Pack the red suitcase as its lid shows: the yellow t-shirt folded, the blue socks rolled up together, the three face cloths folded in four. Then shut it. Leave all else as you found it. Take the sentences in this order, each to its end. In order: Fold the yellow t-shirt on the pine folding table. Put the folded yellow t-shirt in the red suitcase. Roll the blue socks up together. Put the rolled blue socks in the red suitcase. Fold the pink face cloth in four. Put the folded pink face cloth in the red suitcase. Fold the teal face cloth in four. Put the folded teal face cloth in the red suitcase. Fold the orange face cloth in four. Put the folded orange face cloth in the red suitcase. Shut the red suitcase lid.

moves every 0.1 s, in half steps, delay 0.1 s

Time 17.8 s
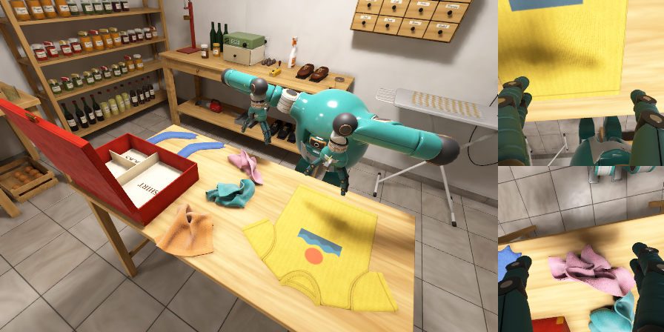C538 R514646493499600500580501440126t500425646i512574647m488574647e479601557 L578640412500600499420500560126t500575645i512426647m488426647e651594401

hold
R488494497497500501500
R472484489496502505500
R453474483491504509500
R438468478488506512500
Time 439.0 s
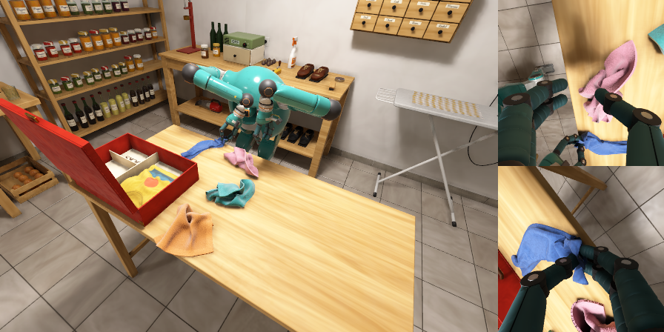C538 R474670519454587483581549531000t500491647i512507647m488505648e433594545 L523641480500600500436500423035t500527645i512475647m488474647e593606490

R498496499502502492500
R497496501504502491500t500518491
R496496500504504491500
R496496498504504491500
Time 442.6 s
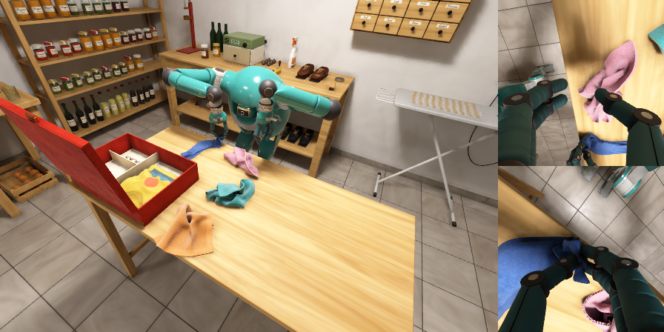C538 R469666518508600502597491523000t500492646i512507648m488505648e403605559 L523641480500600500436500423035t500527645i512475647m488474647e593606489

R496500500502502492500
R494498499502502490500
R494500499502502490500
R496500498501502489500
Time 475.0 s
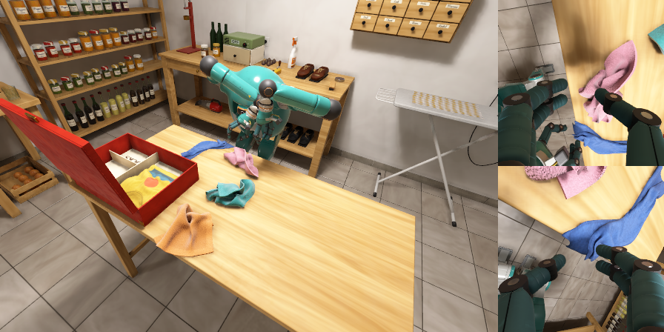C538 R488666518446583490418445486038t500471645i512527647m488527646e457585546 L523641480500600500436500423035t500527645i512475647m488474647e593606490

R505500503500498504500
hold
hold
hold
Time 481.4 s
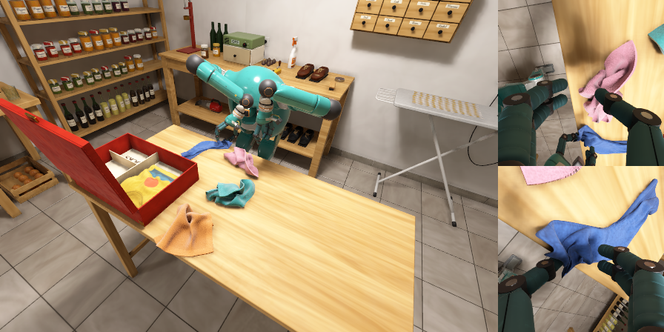C538 R473669516451585482420448471042t500470645i512529647m488529646e438585548 L523641480500600500436500423035t500527645i512475647m488474647e593606490

R505504503500502496500t500504500i500495500m500495500
R505504503t500504500i500495500m500495500
R504504502502502496500t500504500i500495500m500495500
R504504500t500504500i500495500m500495500
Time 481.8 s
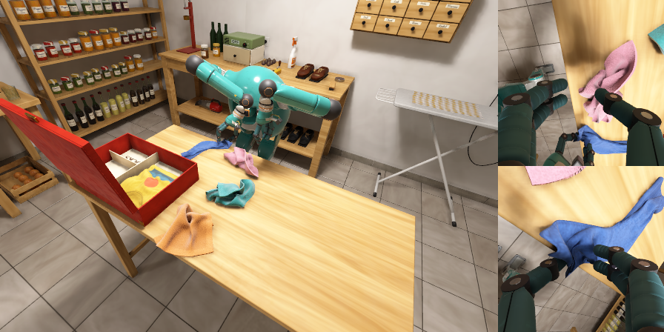C538 R474669516453586483418450471030t500475645i512522647m488522646e438586548 L523641480500600500436500423035t500527645i512475647m488474647e593606490

R504502500502500496500t500504500i500495500m500495500
R504504502t500504500i500495500m500495500
R504504502501502498500t500504500i500495500m500495500
R504504502501502498500t500504500i500495500m500495500
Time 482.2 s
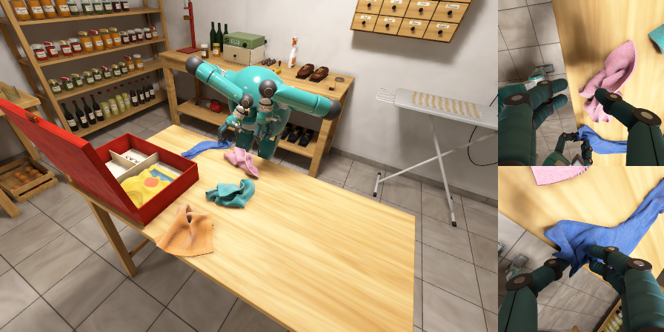C538 R474670517455588484417452471021t500479645i512517647m488517646e437586547 L523641480500600500436500423035t500527645i512475647m488474647e593606490

R504502502502502496500t500504500i500495500m500495500
R504502502t500504500i500495500m500495500
R504504500500502496500t500504500i500495500m500495500
R504504500t500504500i500494500m500495500
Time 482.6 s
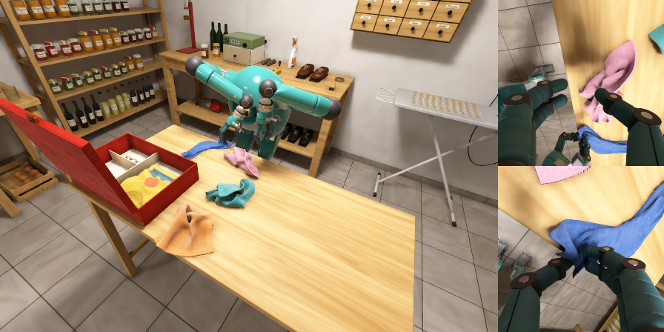C538 R475671517456589486416454472010t500484645i512512647m488511647e437587547 L523641480500600500436500423035t500527645i512475647m488474647e593606490

R502502501t500504500i500494500m500495500
Rt500504500i500494500m500495500
Rt500504500i500494499m500495500
Rt500505500i500495499m500494500
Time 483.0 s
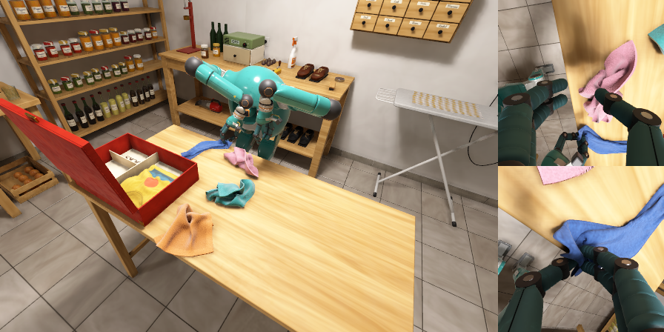C538 R476671517457589486415455473000t500488645i512505647m488506647e437587547 L523641480500600500436500423035t500527645i512475647m488474647e593606490

Rt500505500
Rt500502499i500498499m500497499
Rt500511495i500491496m500490495
Rt500519491i500484493m500484492
Rt500524487i500481490m500481489
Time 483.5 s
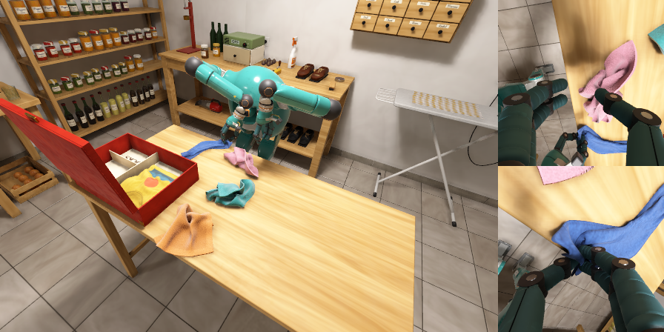C538 R476671517457589486415455472000t500490646i512503647m488504648e437587547 L523641480500600500436500423035t500527645i512475647m488474647e593606490

Rm500481490
hold
Rt500522488
hold
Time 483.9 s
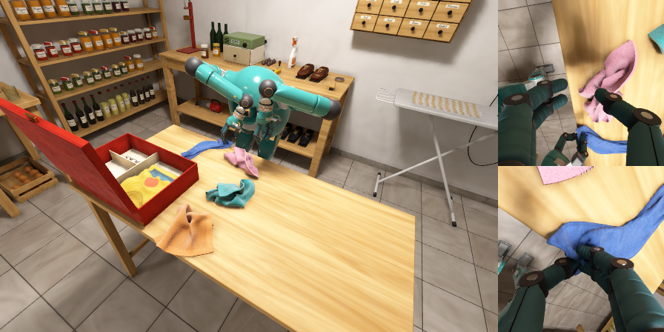C538 R476671517457589486415455472000t500491646i512502647m488503647e437587547 L523641480500600500436500423035t500527645i512475647m488474647e593606490

hold
R500498500502500496500
R498496499503500493500
R496494498502502490500
R496492498503502488500
R497492501505502489500
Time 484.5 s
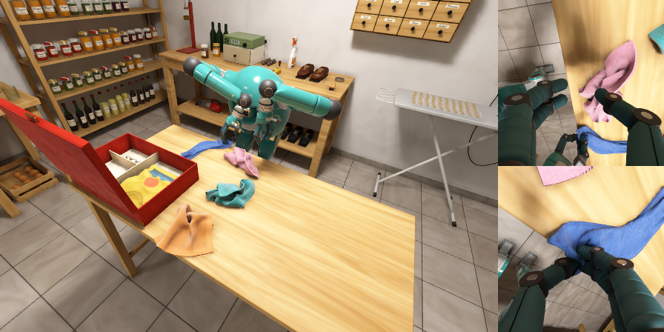C538 R476671517461591487413459472000t500491646i512502647m488503647e434587548 L523641480500600500436500423035t500527645i512475647m488474647e593606490

R496492498503502488500
R496492498503502488500
R496494498504502486500
R496494498504502486500
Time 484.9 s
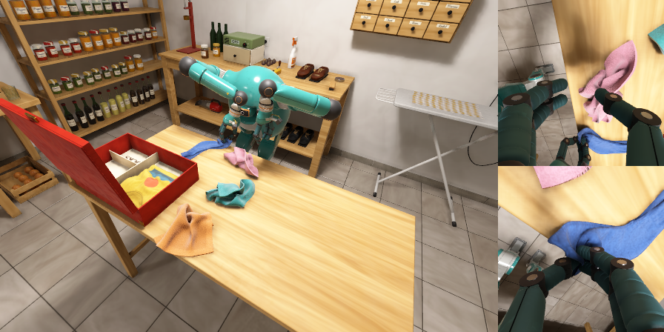C538 R475669517470595491409469472000t500491646i512502647m488503647e427588550 L523641480500600500436500423035t500527645i512475647m488474647e593606490

R495494497503502488500
R494494499503502488500
R496494500504502486500
R495494497504500486500e477502511
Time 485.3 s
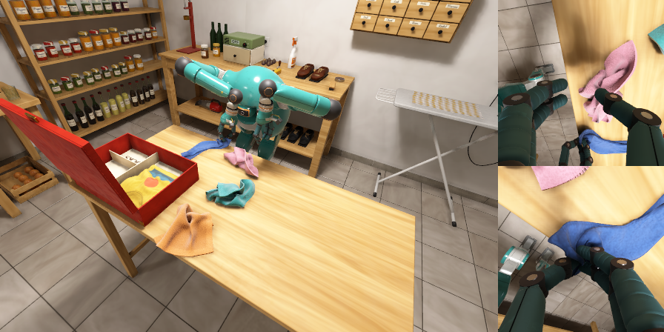C538 R474668517478597493406477473000t500491646i512502647m488503647e423589551 L523641480500600500436500423035t500527645i512475647m488474647e593606490

R495496497503500488500
R495494497503502488500
R494494499503502488500
R494496499503502488500
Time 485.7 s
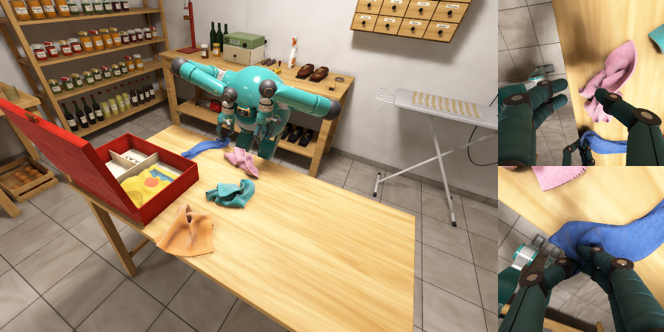C538 R474667516487599496405486473000t500491646i512502647m488503647e418590554 L523641480500600500436500423035t500527645i512475647m488474647e593606490

R494498499503502488500
R495496497504502486500
R495494497504502486500
R493496497503502488500
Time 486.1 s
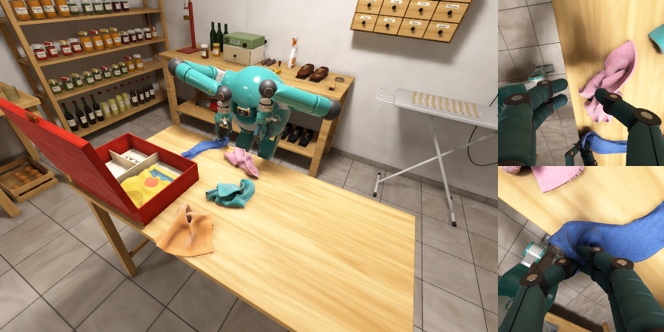C538 R472666516496600499403496475000t500491646i512502647m488503647e413592556 L523641480500600500436500423035t500527645i512475647m488474647e593606490

R493496497503502488500
R494496499503500488500
R494498499501500487500
R495498497502502486500
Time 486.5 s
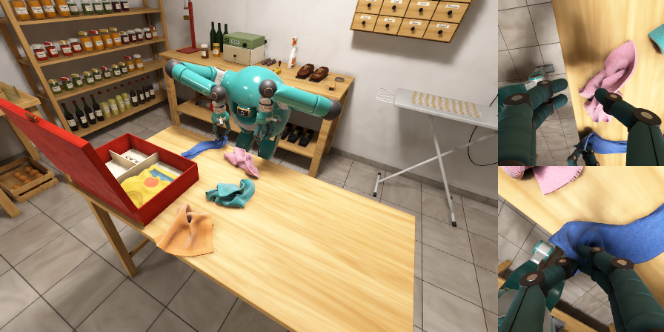C538 R471665516505600501403505476000t500491646i512502647m488503647e408595558 L523641480500600500436500423035t500527645i512475647m488474647e593606490

R493498497504502486500
R492498498503502488500
R492498498503502488500
R494500499503502488500
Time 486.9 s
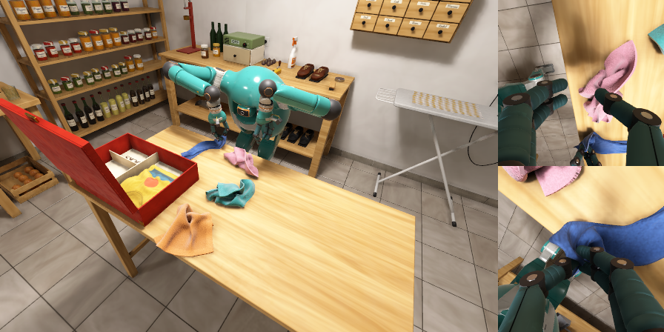C538 R470664515516599503404516477000t500491646i512502647m488503647e403598561 L523641480500600500436500423035t500527645i512475647m488474647e593606490

R493500497501502487500
R493498497502502486500
R492498498504502486500
R492498498503502488500
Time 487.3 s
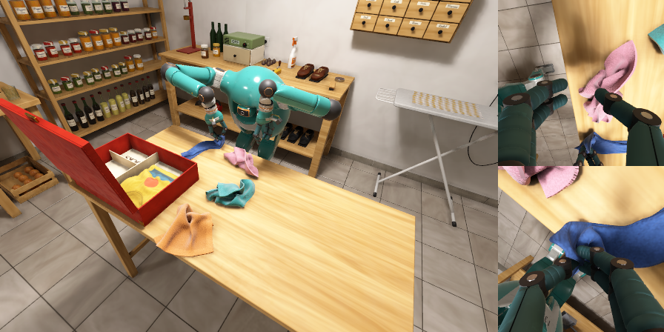C538 R469664515524597505405525479000t500491646i512502647m488503647e400601563 L523641480500600500436500423035t500527645i512475647m488474647e593606490

R492500498501502487500
R493500497501502487500
R493500497503502488500
R492500498503502488500
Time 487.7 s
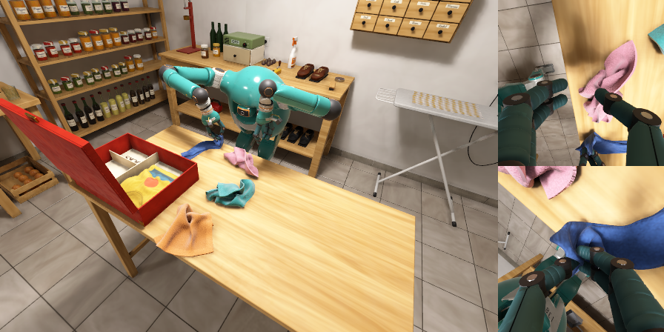C538 R467664515533594506408533481000t500491646i512502647m488503647e397604565 L523641480500600500436500423035t500527645i512475647m488474647e593606490

R492500498501502487500
R492500498502502486500
R490498498503502488500
R494500499502500490500
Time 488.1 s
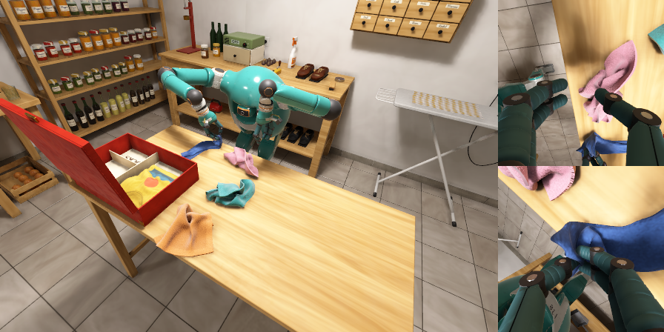C538 R466664514542591507411542483000t500491646i512502647m488503647e394607567 L523641480500600500436500423035t500527645i512475647m488474647e593606490

R496500498502500492500
hold
hold
hold
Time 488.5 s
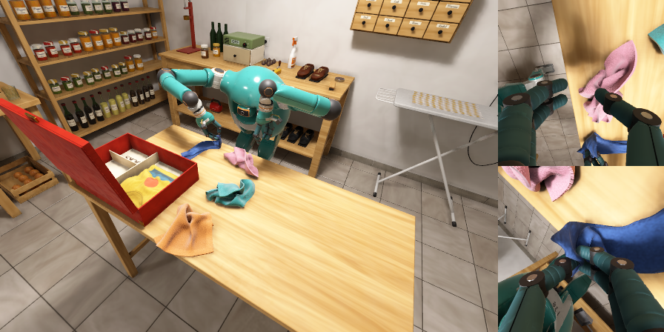C538 R465664514547588509414548484000t500491646i512502647m488503647e393610568 L523641480500600500436500423035t500527645i512475647m488474647e593606490

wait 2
R498500499502500496500
R496500498501502494500e495502506
R494502499502502492500e490506511
R494502499501502489500
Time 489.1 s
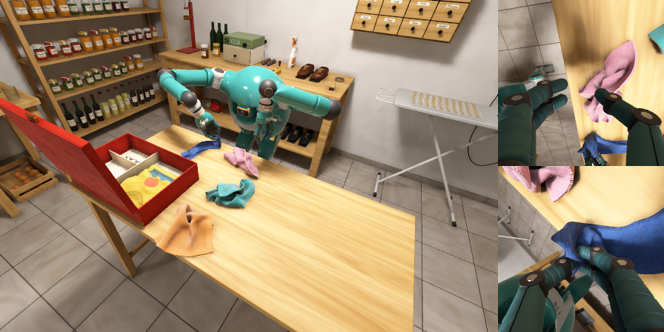C538 R464664514549587509415550485000t500491646i512502647m488503647e392610569 L523641480500600500436500423035t500527645i512475647m488474647e593606490

R493502497501502487500
R492502498503500488500
R492502498502500490500
R492502498501502489500
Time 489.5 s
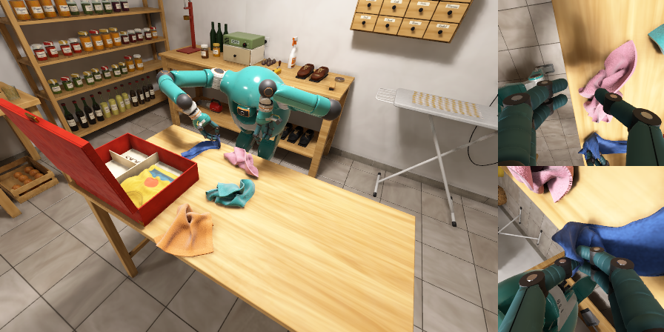C538 R463664514556582510419557486000t500491646i512502647m488503647e390613570 L523641480500600500436500423035t500527645i512475647m488474647e593606490

R493502497501502489500
R490504498502502490500
R490504498502502490500
R490504498501502489500
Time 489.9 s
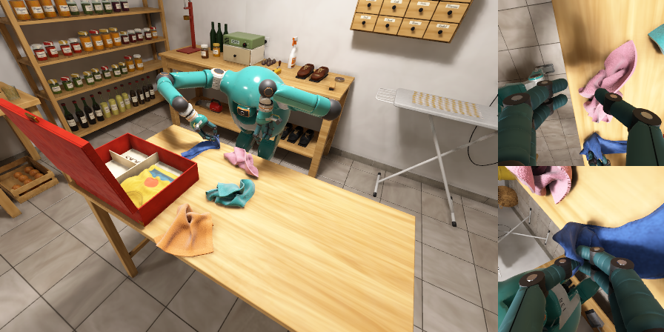C538 R461665513563577510423563488000t500491646i512502647m488503647e389616572 L523641480500600500436500423035t500527645i512475647m488474647e593606490

R492504498501500487500
R491502496501500487500
R491504496502502490500
R490504498502502490500
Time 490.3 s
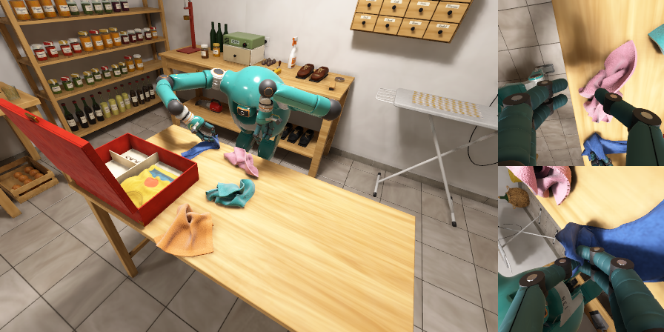C538 R459665512570571510430570490000t500491646i512502647m488503647e387620574 L523641480500600500436500423035t500527645i512475647m488474647e593606490

R487506499501500489500
R488504497501500489500
R488506497502500492500
R490506498502500492500
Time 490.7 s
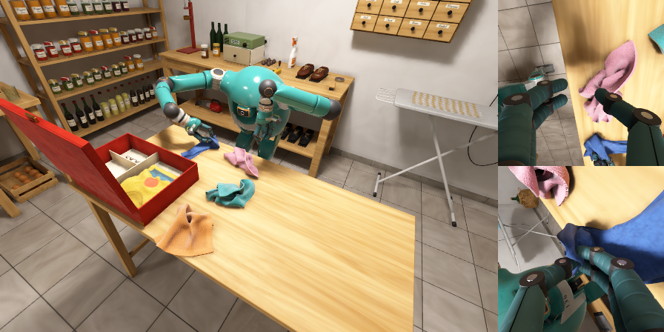C538 R457666512574566510434575491000t500491646i512502647m488503647e386623575 L523641480500600500436500423035t500527645i512475647m488474647e593606490

R490506498502500492500
R490506498502500492500
R491506496502500492500
R493506497502500492500
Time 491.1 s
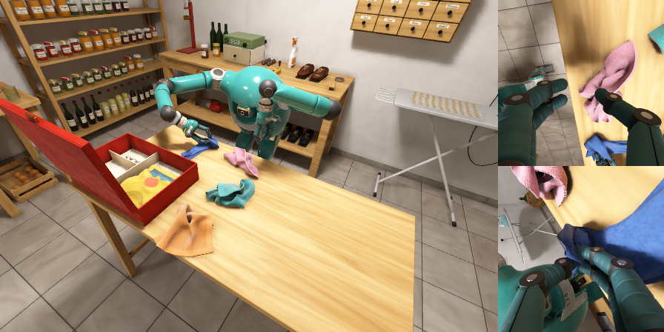C538 R455667511578561511440579492000t500491646i512502647m488503647e386627575 L523641480500600500436500423035t500527645i512475647m488474647e593606489

R495504497
hold
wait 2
R500502500
R496502498
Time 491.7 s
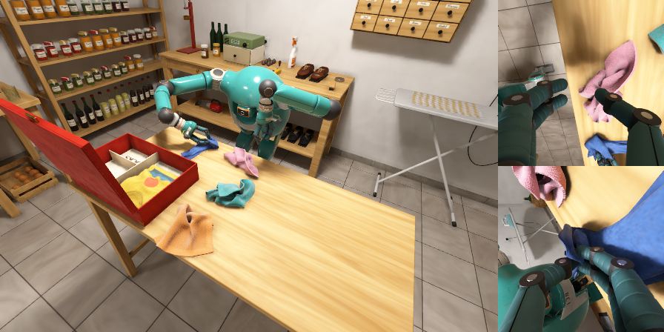C538 R454668511580559512441580492000t500491646i512502647m488503647e386628575 L523641480500600500436500423035t500527645i512475647m488474647e593606489

R493502497499500497500e501496498
R489502495
R489502495
R493502497500498500500
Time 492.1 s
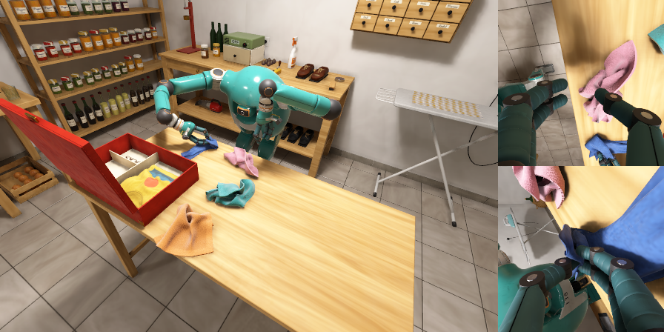C538 R452668510580558511442581491000t500491646i512502647m488503647e386627575 L523641480500600500436500423035t500527645i512475647m488474647e593606490

hold
hold
hold
R500498500t500521489i500484492m500483491
R498498499t500512494i500494496m500493495
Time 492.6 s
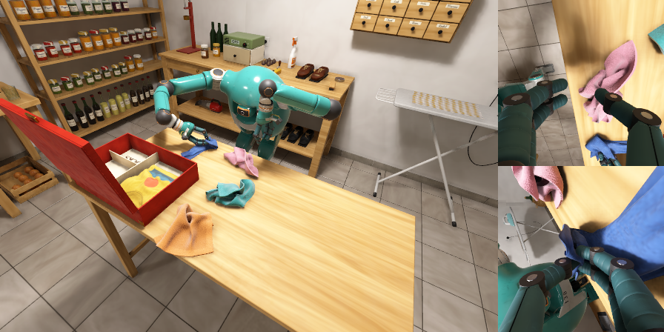C538 R452669510580558512442581491000t500491646i512502647m488503647e387628575 L523641480500600500436500423035t500527645i512475647m488474647e593606490

R498496499501502503500t500500498i500507499m500506498
R498496499t500493500i500513500m500512500
R498496499t500491500i500513500m500512500
R498498499499500502500t500493501
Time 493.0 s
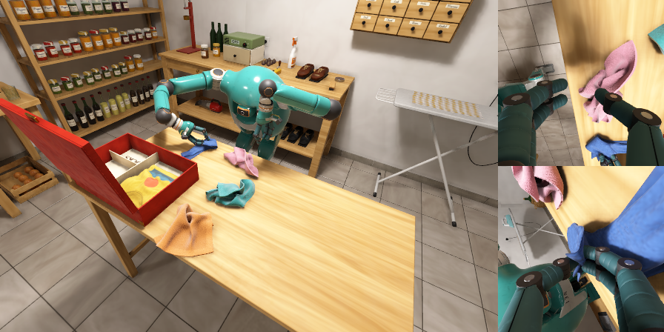C538 R451668510580559512441580492005t500488645i512510646m488510646e386627575 L523641480500600500436500423035t500527645i512475647m488474647e593606490

Rt500498500i500503500m500503500
hold
hold
hold
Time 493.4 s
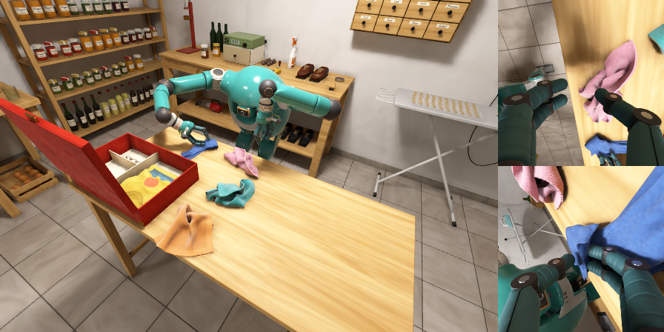C538 R451668510579560511441580491015t500484645i512515646m488516646e386627575 L523641480500600500436500423035t500527645i512475647m488474647e593606490

hold
R493500501
R487498500
R480498500499500502500
R477498498
R477498498500500504500
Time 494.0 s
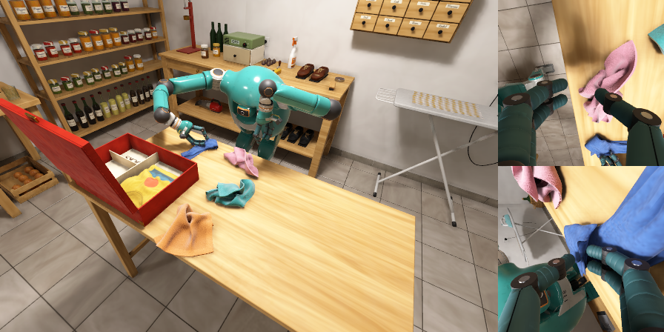C538 R449667510579560512440580491015t500484645i512515646m488516646e386626575 L523641480500600500436500423035t500527645i512475647m488474647e593606490

R480498500
R481496498499500506500
R484494497498500508500
R486492498498500508500
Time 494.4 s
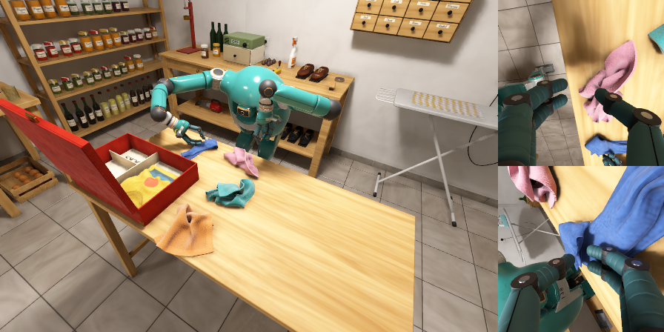C538 R444667509577563511438578491015t500484645i512515646m488516646e386625576 L523641480500600500436500423035t500527645i512475647m488474647e593606490

R487492499498500508500
R489492499499500506500
R494494499500500504500
hold
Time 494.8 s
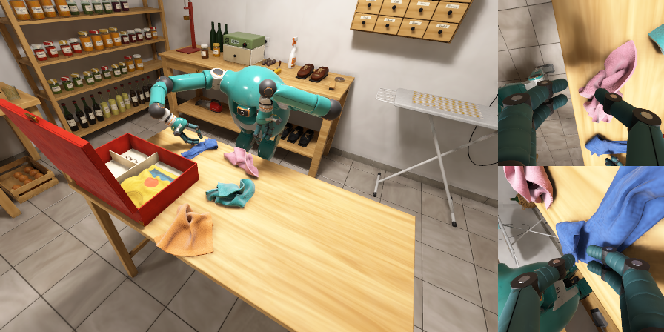C538 R441665509573567511433574490015t500484645i512515646m488516646e386623576 L523641480500600500436500423035t500527645i512475647m488474647e593606490

hold
hold
R503496499500498504500t500491500i500509500m500509500
R505490498498498510500t500483500i500518500m500517500
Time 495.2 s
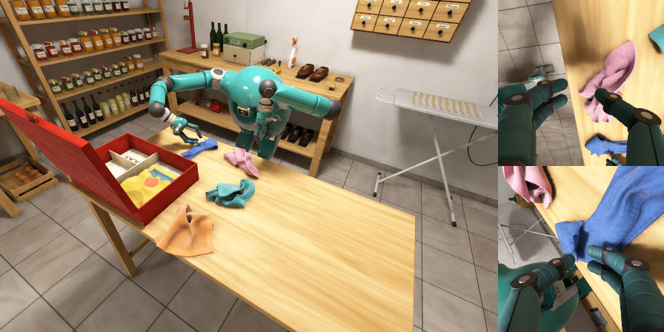C538 R441665509573568511433573491015t500484645i512515646m488516646e386622576 L523641480500600500436500423035t500527645i512475647m488474647e593606490

R510486498496498514500t500477500i500523500m500523500
R510484498497498516500
R512484499496498518500
R513486500498498519500i500504500
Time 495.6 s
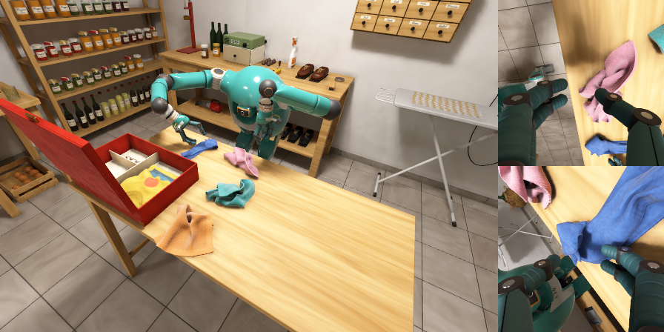C538 R442662508564576510425565488060t500461645i512538646m488538647e387617574 L523641480500600500436500423035t500527645i512475647m488474647e593606490

R513488500499498517500
R514488498497496516500
R513492500496496518500
R513494500496498518500
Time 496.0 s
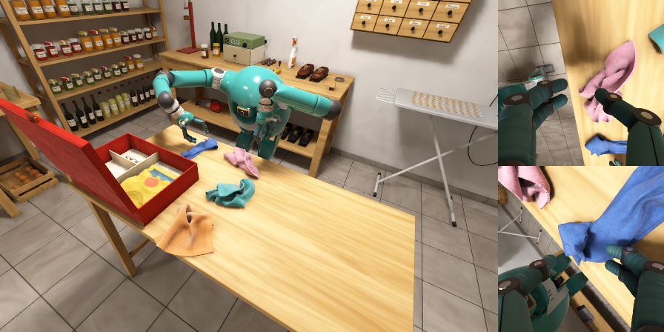C538 R445660508555583510419556485064t500459645i512540646m488540646e389613573 L523641480500600500436500423035t500527645i512475647m488474647e593606490

R515496500496498518500
R515498500496496518500
R517500501496498518500e514474489
R518500504497498516500
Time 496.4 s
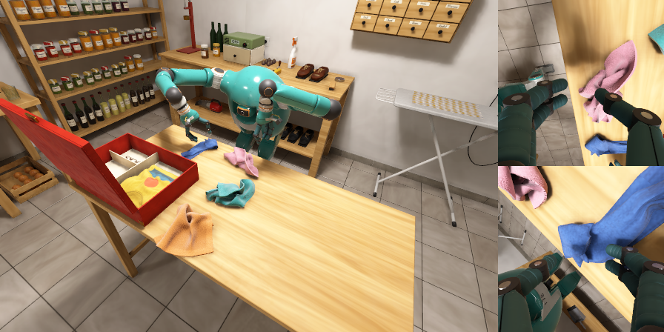C538 R448659508543590508412544481064t500459645i512540646m488540646e391609571 L523641480500600500436500423035t500527645i512475647m488474647e593606490

R520500505497498516500
R520504505496498518500
R522504506496498518500
R522504506496498518500
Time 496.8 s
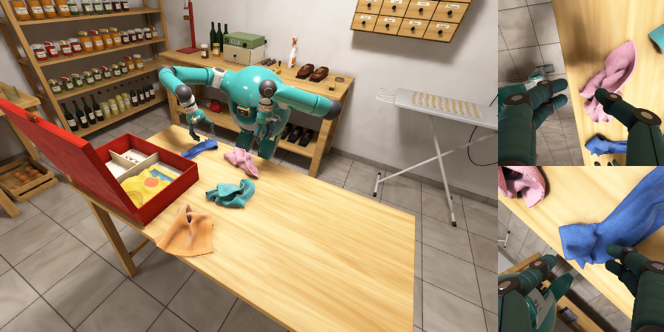C538 R451660509531595506408532479064t500459645i512540646m488540646e394604568 L523641480500600500436500423035t500527645i512475647m488474647e593606490

R523504506496498518500
R523506506496498518500
R521506507497498516500
R521508507497498516500
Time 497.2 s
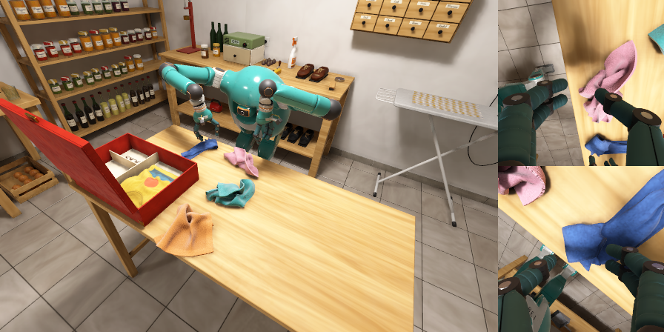C538 R456661510517599503404517477064t500459645i512540646m488540646e399600564 L523641480500600500436500423035t500527645i512475647m488474647e593606490

R520506505496498518500
R518508504496498518500
R517510506496500518500
R515510505496500518500
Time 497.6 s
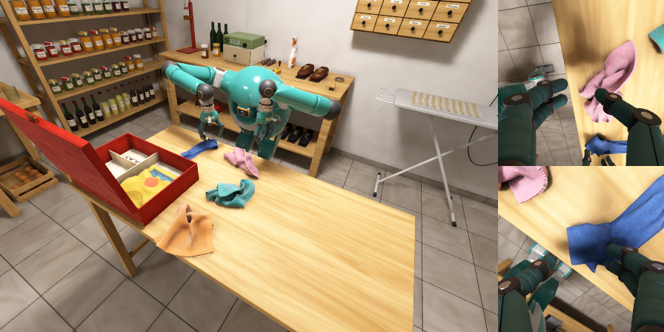C538 R460662511505600501403506475064t500459645i512540646m488540646e403597562 L523641480500600500436500423035t500527645i512475647m488474647e593606490

R515512505496500518500
R514516504496500518500
R512522503495500515500e527490484
R508526502496500514500
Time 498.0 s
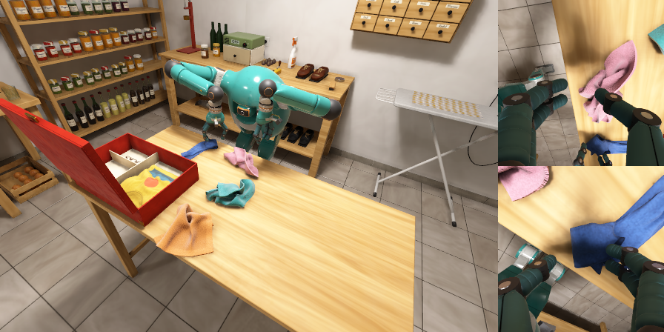C538 R463666512491600498404490475064t500459645i512540646m488540646e410594557 L523641480500600500436500423035t500527645i512475647m488474647e593606489

R504526500498500508500
R500524500500500504500
R500516500
R500508500
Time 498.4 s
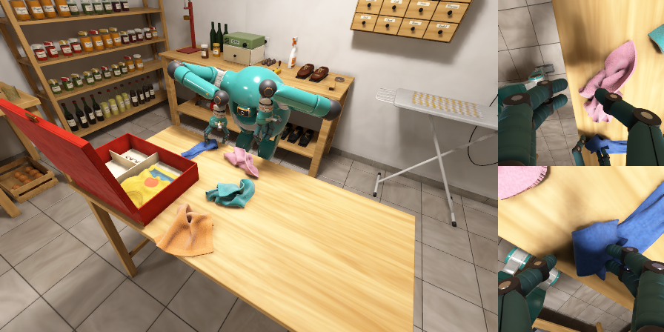C538 R464670512485599496404485475064t500459645i512540646m488540646e412595555 L523641480500600500436500423035t500527645i512475647m488474647e593606489

hold
hold
hold
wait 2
R502500501499500502500t500508500i500492500m500492500
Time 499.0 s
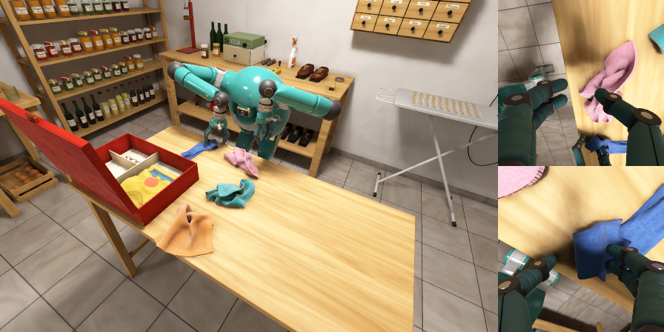C538 R464671512485599496404485475064t500459645i512540646m488540646e412596555 L523641480500600500436500423035t500527645i512475647m488474647e593606489

R505500503t500512500i500488500m500488500
R507500503499500502500t500512500i500488500m500488500
R507500503499500502500t500501500i500499500m500499500
R505500503499500502500t500506499i500495499m500495499
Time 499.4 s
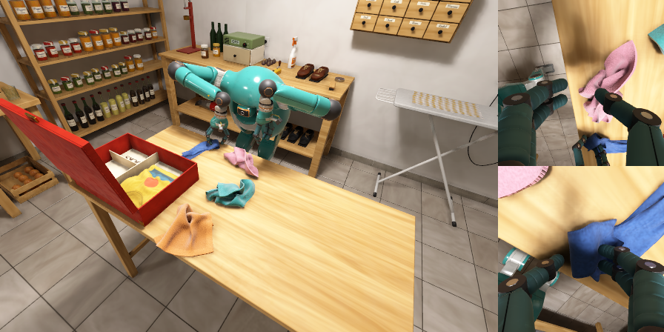C538 R465671513484599496405483475042t500470645i512529647m488529647e413595554 L523641480500600500436500423035t500527645i512475647m488474647e593606490

R505500503499500502500t500503500i500496500m500496500
R505500503498500504500t500504500
R507502503i500499500m500499500
R507502503t500510497i500493498m500493498
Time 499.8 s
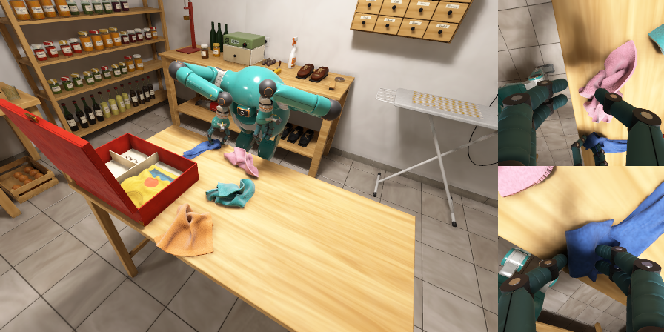C538 R466671513482598495405481475036t500473645i512526646m488526646e414595554 L523641480500600500436500423035t500527645i512475647m488474647e593606489

R505500503499500502500t500501500i500498500m500498500
R505500503t500504499i500496499m500496499
R505500503501500503500t500507498i500493499m500494499
R504500502t500507498i500494499
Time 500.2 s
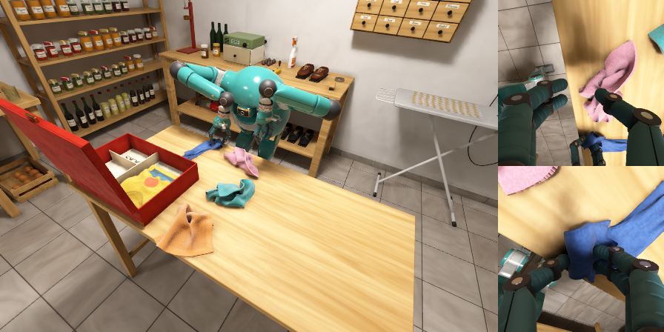C538 R467671514481598494405480475027t500478644i512522646m488522646e416595553 L523641480500600500436500423035t500527645i512475647m488474647e593606489

R502500501499502502500t500503500i500497500m500497500
hold
Rt500498502i500500501m500500501
Ri500500501m500500501
